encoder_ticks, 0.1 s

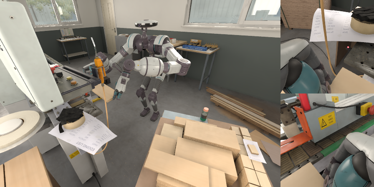R joints 73 34 -31 117 11 -98 107, 828 -217 960, 57 34 -75, 49 -87 -2, 0, tips 30 55 100, 26 61 154, 8 55 93. L joints 110 48 -72 93 54 -74 98, 914 242 954, 21 -43 -88, -74 -66 14, 0, tips 30 -55 100, 25 -63 155, 9 -55 93. Torso joints 354. Base. Camera 1431 858 1461, -69 -51 -52, -58 81 -3
2882,2438,1700,3375,2178,937,3261,0,30,55,100,26,61,154,8,55,93,3302,2597,1226,3110,2658,1209,3163,0,30,-55,100,25,-63,155,9,-55,93,354,0,0,2048

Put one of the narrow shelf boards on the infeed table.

2885,2427,1692,3370,2177,948,3261,0,30,55,100,32,27,136,8,55,93,3301,2586,1227,3112,2661,1215,3164,0,30,-55,100,33,-27,135,9,-54,94,354,0,0,2048
